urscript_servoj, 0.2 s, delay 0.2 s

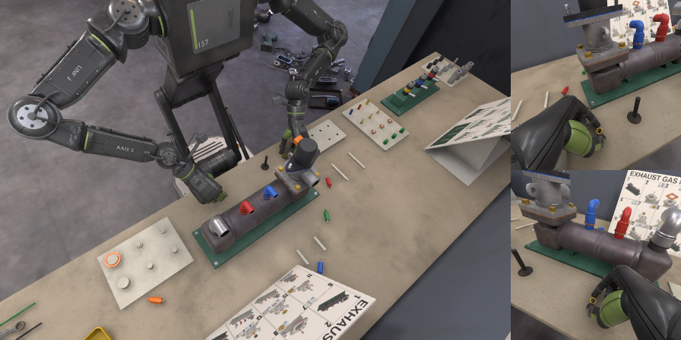R joints 59 67 -101 119 15 -28 98, 396 -185 14, -2 44 -90, 100 5 0, 3, tips 16 33 123, 16 59 124, 6 43 70, -10 40 62, -21 39 56. L joints 36 49 -74 121 15 -51 88, 397 79 15, -1 -43 -90, -100 4 -1, 5, tips 16 -32 124, 16 -60 125, 7 -43 74, -10 -40 66, -21 -39 60. Torso joints 444. Base. Camera 769 -378 821, -40 35 -85, 58 81 6
servoj([1.0229, 1.1762, -1.7607, 2.0741, 0.2597, -0.4962, 1.7160]) # right
rq_move(246) # right
set_thumb([0.016, 0.033, 0.123]) # right
set_index([0.016, 0.059, 0.124]) # right
set_middle([0.006, 0.043, 0.070]) # right
set_ring([-0.010, 0.040, 0.062]) # right
set_little([-0.021, 0.039, 0.056]) # right
servoj([0.6298, 0.8578, -1.2943, 2.1048, 0.2633, -0.8917, 1.5387]) # left
rq_move(242) # left
set_thumb([0.016, -0.032, 0.124]) # left
set_index([0.016, -0.060, 0.125]) # left
set_middle([0.007, -0.043, 0.074]) # left
set_ring([-0.010, -0.040, 0.066]) # left
set_little([-0.021, -0.039, 0.060]) # left
set_torso([0.444])
set_base([0.000, 0.000, 0.0000])

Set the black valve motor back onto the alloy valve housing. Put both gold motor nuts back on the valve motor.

servoj([1.0187, 1.1746, -1.7589, 2.0714, 0.2541, -0.4972, 1.7197]) # right
rq_move(255) # right
set_thumb([0.015, 0.036, 0.122]) # right
set_index([0.016, 0.057, 0.124]) # right
set_middle([0.007, 0.044, 0.065]) # right
set_ring([-0.010, 0.041, 0.059]) # right
set_little([-0.021, 0.040, 0.053]) # right
servoj([0.6289, 0.8569, -1.2943, 2.1028, 0.2608, -0.8910, 1.5390]) # left
rq_move(255) # left
set_thumb([0.016, -0.038, 0.122]) # left
set_index([0.017, -0.052, 0.123]) # left
set_middle([0.007, -0.043, 0.072]) # left
set_ring([-0.010, -0.040, 0.064]) # left
set_little([-0.021, -0.039, 0.058]) # left
